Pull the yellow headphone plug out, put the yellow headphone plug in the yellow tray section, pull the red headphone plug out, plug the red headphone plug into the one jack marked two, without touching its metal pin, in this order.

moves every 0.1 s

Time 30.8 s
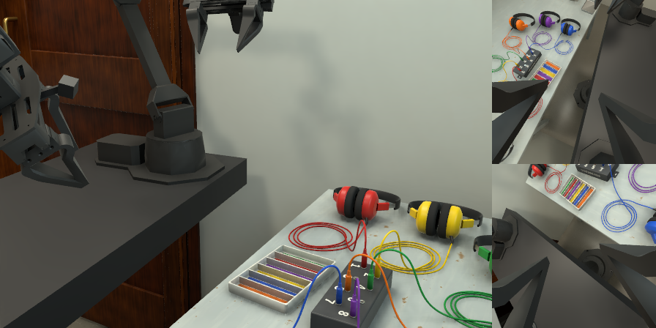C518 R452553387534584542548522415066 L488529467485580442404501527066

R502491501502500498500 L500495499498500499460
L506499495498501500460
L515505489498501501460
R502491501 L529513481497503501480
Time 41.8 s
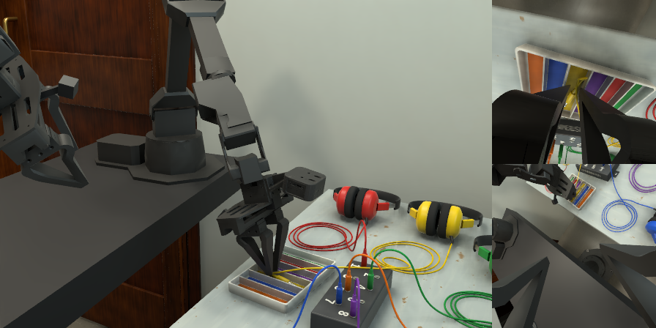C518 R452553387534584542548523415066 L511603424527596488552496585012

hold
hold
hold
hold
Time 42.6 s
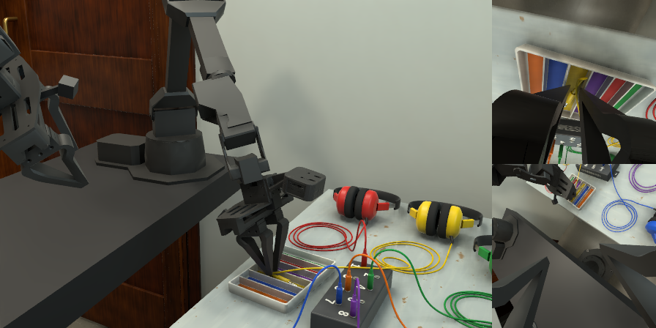C518 R452553387534584542548523415066 L511603424527596488552496585012

hold
hold
hold
hold
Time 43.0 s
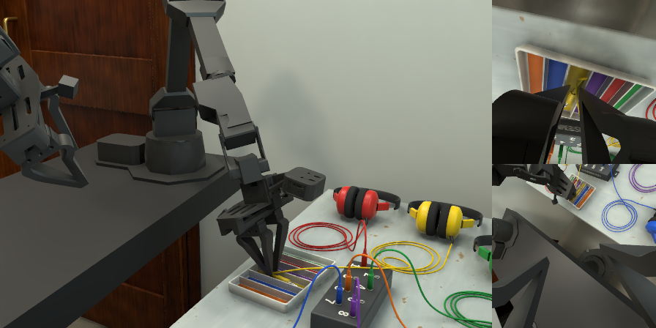C518 R452553387534584542548523415066 L511603424527596488552496585012

hold
hold
hold
L502480495498500499500
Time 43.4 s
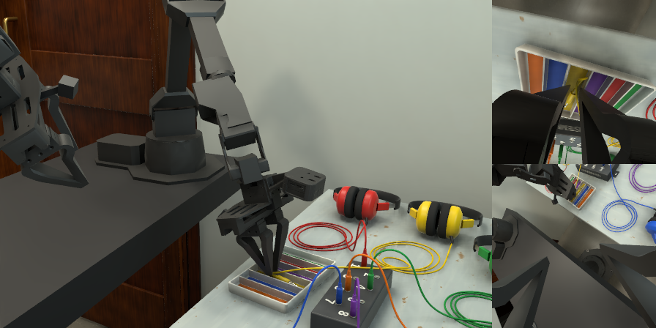C518 R452553387534584542548523415066 L511603424527596488552496585012

L504466493496499500500
L505454493492490505500
L509446492486478511500
L516449496482466519500
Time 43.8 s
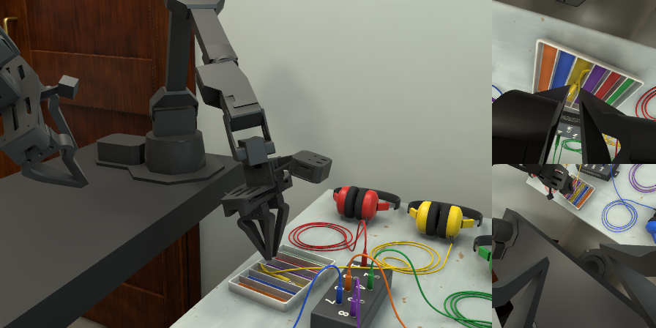C518 R452553387534584542548523415066 L511597424522597488546500589012

L524455500480459524500
L529461502479455527500
L531466502478454528500
L530471502478453529500
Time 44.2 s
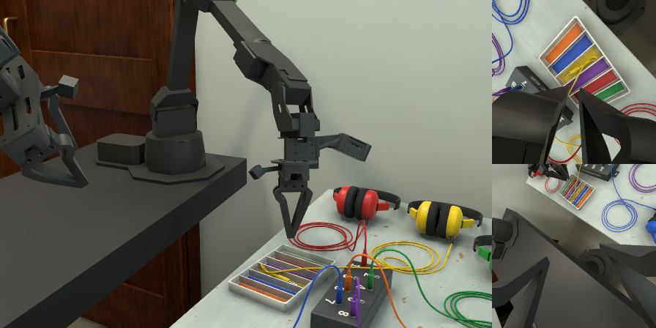C518 R452553387534584542548523415066 L517591426502597478497522597012

L529476501478453529500
L528480503479453529500
L528484504481453529500
L529485504481453529500
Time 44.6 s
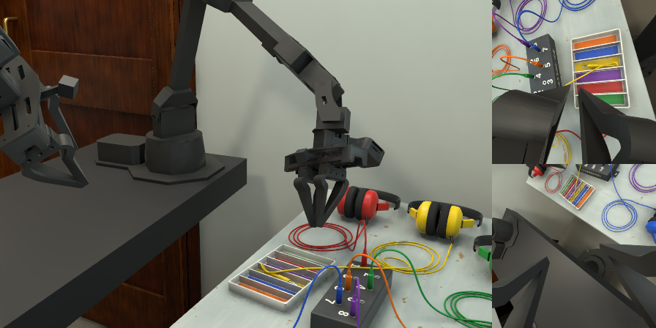C518 R452553387534584542548523415066 L525588428487589456442530576012

L531486503481453529500
L533487503481454529500
L534490501482456528500
L530496498484460526500
